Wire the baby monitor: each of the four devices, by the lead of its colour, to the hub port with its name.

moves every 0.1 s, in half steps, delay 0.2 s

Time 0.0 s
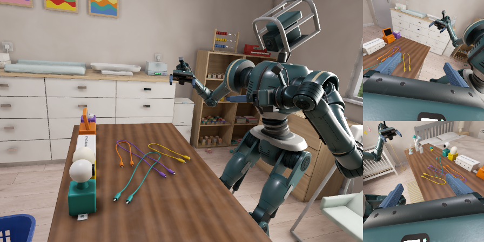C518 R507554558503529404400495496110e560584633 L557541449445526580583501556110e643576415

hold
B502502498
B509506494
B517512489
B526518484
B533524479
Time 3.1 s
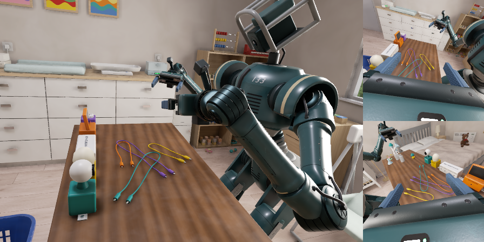C518 R486554527478529407402495521110e555584586 L506541409467526591594501533110e580576354

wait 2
R494508487504498501460
R484518470508496499460
R472530448516492498460
R465540429522488499460
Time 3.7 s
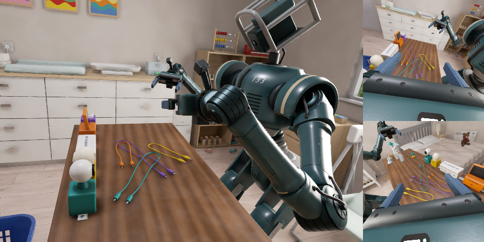C518 R485555525479531407402495520100e555584586 L506541409467526591594501533110e580576354

R460544420522488499460
R460546420522488499460
R463544429522490499460e423444502
R464540437522492499466e422474480
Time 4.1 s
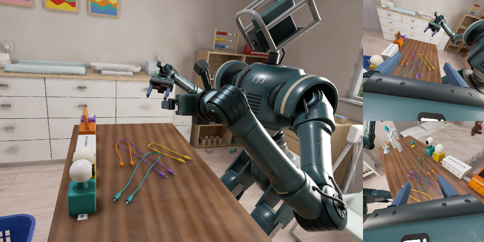C518 R477564509488545412401494510064e544574591 L506541409467526591594501534110e580576354

R464542437520492499500e419506455
R463550431520490499500e418528435
R460558422522488499500e416534418
R460564420524488499500
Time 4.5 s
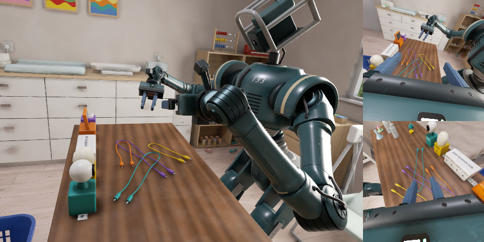C518 R470574495496559419400494501028e526568587 L506541409467526591594501534110e580576354

R460568422525488497500
R461570424525490497500
R461568424522490499500
R463564427522488499500
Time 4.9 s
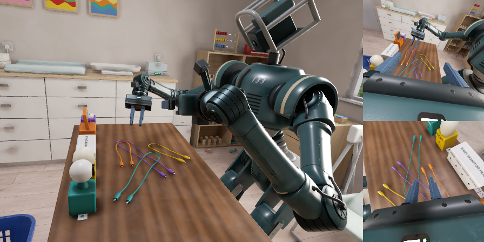C518 R461589478504573431400497491026e509574568 L506541409467526591594501534110e580576354

R466558433520490499500
R474544450514492500500
R484528470510496501500
R494514487
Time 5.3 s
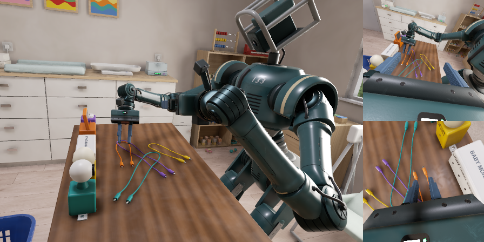C518 R454603463510582444402500482026e499575548 L506541409467526591594501534110e580576354

R499504496500500500500
hold
R500498500500500500500
R500502498
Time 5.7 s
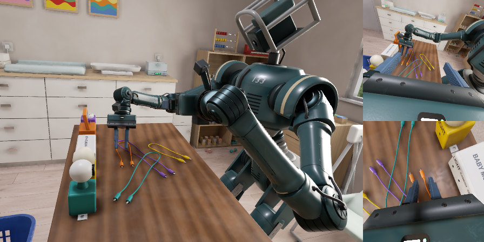C518 R453605460511584447402500481026e497574542 L506541409467526591594501533110e580576354

R503512490500494500500
R507526481500488500500
R508542473500482500500
R510550469500480500500
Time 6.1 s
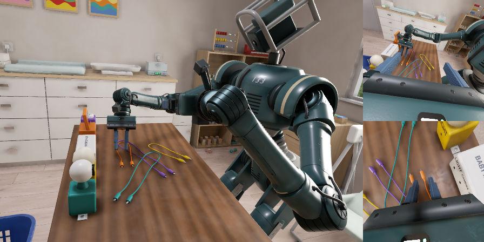C518 R453607458513584447403500478026e497575541 L506541409467526591594501533110e580576354

R509544477500486500500
R504534486500494500500
R501522494500498500500
R500512498
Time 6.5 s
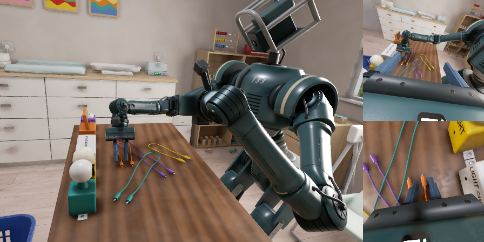C518 R455617453519584449406500466026e497576535 L506541409467526591594501533110e580576354

hold
hold
R502500500500500500474
hold
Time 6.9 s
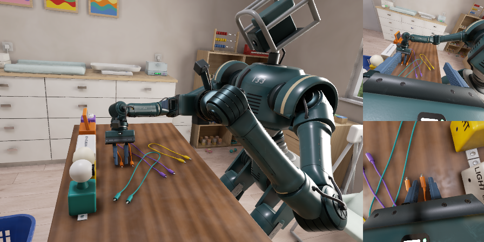C518 R455619453519584449406500466026e497577534 L506541409467526591594501533110e580576354

hold
hold
hold
hold
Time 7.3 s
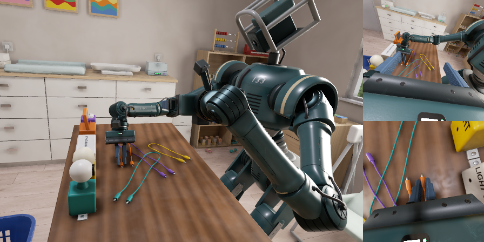C518 R455619453519584449406500466011e497577534 L506541409467526591594501533110e580576354

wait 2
R500490500500504500500
R498478502500510500500
R495464505500518500500
R494454513500526500500e505500525
R486460528500532500500
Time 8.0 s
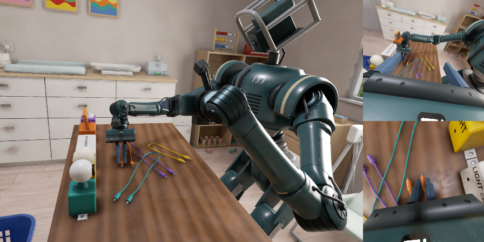C518 R455617453517584449405500469011e497577535 L506541409467526591594501533110e580576354

R480474542500536500500
R475484551500536500500
R472490557500536500500
R470490561500538500500
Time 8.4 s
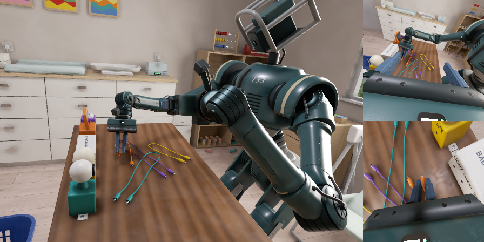C518 R452609458505584446400501492011e498577542 L506541409467526591594501533110e580576354

R472490561500538500500
R472492561500536500500
R472494561500536500500
R472494561502538500500
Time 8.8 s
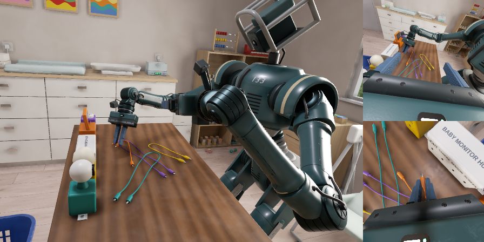C518 R446606471490584447402501520011e502576553 L506541409467526591594501533110e580576354

R472498559502538500500
R472502559500536502500
R474506561500536500500
R474508561500538500500
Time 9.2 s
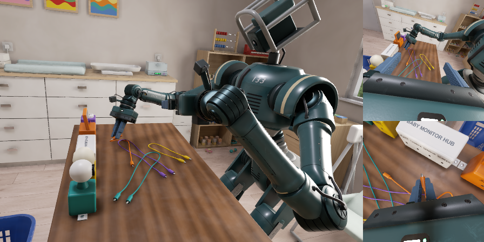C518 R440605485475585453412501547011e505575561 L506541409467526591594501533110e580576354

R474510559500538500500e518504520
R474508559500538502500e516504516
R476508559502536500500
R474508559502536500500
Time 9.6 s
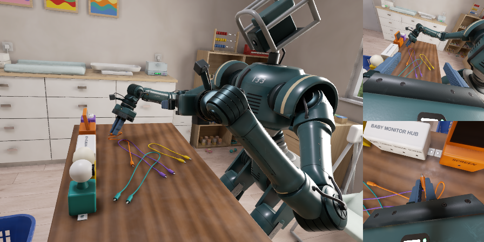C518 R434607498463584461428501570011e509575567 L506541409467526591594501533110e580576354

R473512553500536500500
R471516537500534500500
R469520522500530500500
R473518507500520500500
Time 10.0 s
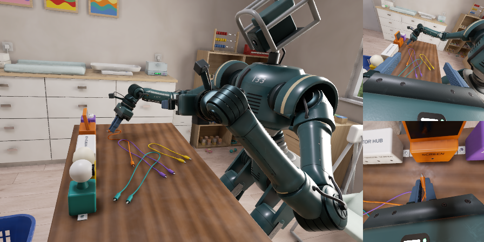C518 R428609510454585473450500587011e512575570 L506541409467526591594501533110e580576354

R480514499500512500500
R488508496500506500500
hold
hold
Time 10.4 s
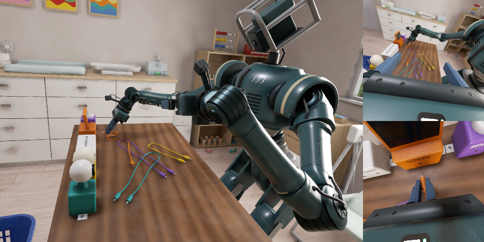C518 R422613513450585481465500594011e510576566 L506541409467526591594501533110e580576354

hold
R494500497
R487500494500500502500
R479500491
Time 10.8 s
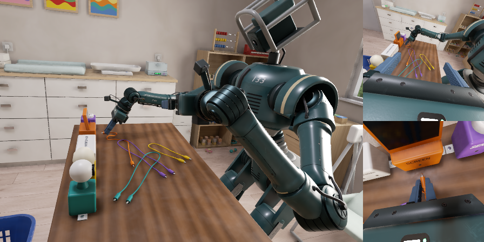C518 R422613513450585482466500594011e509577566 L506541409467526591594501533110e580576354

R475500493
R475498493
R479498491
R481498491
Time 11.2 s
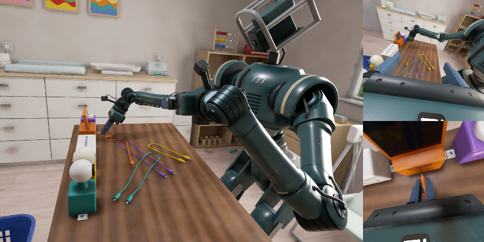C518 R418613511449584482466500594011e507577562 L506541409467526591594501533110e580576354

R479496491
R479496491
R481494493
hold
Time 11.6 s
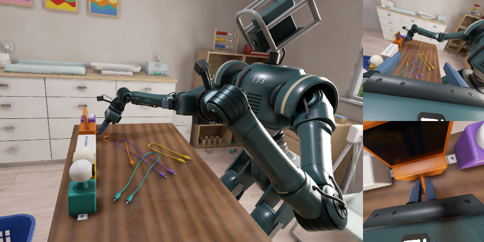C518 R414613510450585483466500594011e504576558 L506541409467526591594501533110e580576354

R481494493
hold
hold
R489496494
R494498497
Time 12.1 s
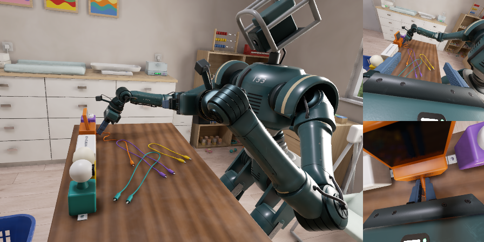C518 R414613510452586483466500594011e503575557 L507540409467526591594501533110e580576354

R498498498
R500500500
R502500500
hold
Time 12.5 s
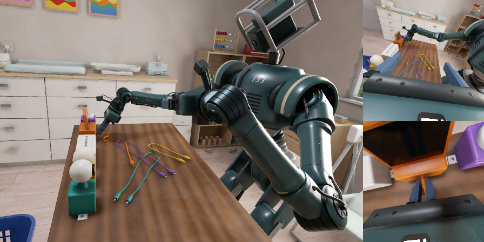C518 R414613510450585482466500594011e504576559 L506541409467526591594501534110e580576354

hold
R502498500500498500515
hold
hold
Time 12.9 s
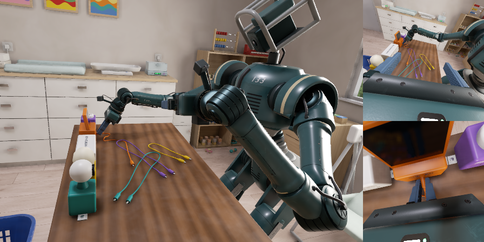C518 R414613510449584482466500594011e505576559 L506541409467526591594501534110e580576354

R500502500
R500500500
R506490501500496500500
R514478502500492500500
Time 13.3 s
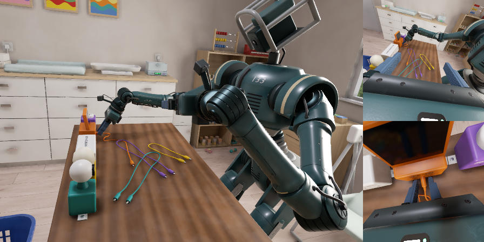C518 R414613510449584482465500594026e505576559 L506541409467526591594501533110e580576354

R524468501500484500500
R531462494500476500500
R535466480500470500500
R537476466500464498500
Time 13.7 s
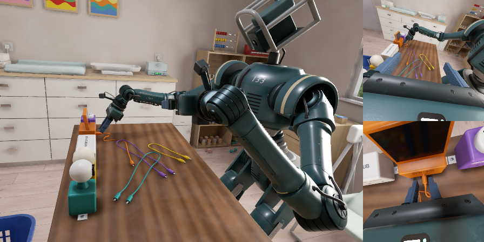C518 R417609510451584478459500591026e506575563 L506541409467526591594501533110e580576354

R538486457500462498500
R536490454500462500500
R538492453500462500500
R538494453500460500500
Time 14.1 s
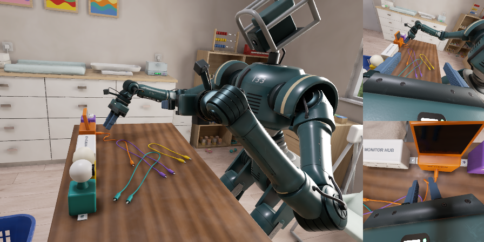C518 R425603504458584467438500578026e507573566 L506541409467526591594501533110e580576354

R538494453500460500500
R538494453500460500500
R538496453500462500500
R536498454500462498500
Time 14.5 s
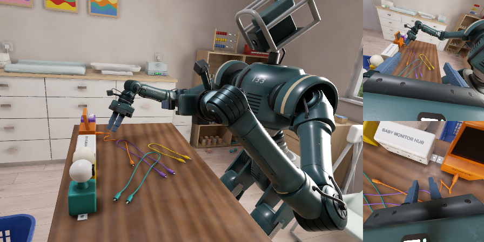C518 R434602494469584456417500556026e506573565 L506541409467526591594501533110e580576354

R536504458500460498500e491510477
R535508460500460500500
R535510462500462500500
R533510462500462500500
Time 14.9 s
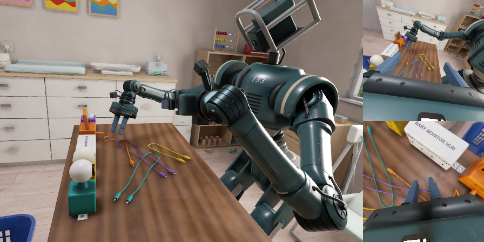C518 R442601484484584449404500529026e504573561 L506541409467526591594501533110e580576354

R533512462500462500500
R535512462500462500500
R535512464500462498500
R533512464500462498500
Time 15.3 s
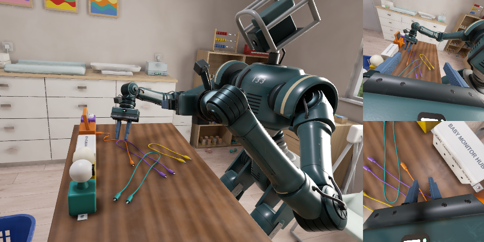C518 R450604475499584446400499500026e502575556 L506541409467526591594501533110e580576354

R533510466500462500500
R530510470500466500500
R523506475500474500500
R516506484500482500500
